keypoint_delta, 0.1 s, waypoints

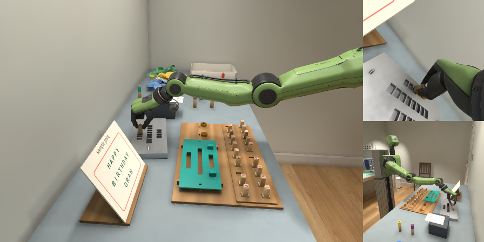R -141 424 856, -15 94 29, -99 -14 -6, 1, tips 15 36 124, 16 58 125, 7 45 63, -10 43 55. Base. Camera 482, 1 42 91, 100 -3 0

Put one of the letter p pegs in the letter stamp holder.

R498504501496499499505501500t501513495i502486495m500500500r500500500 B500500500
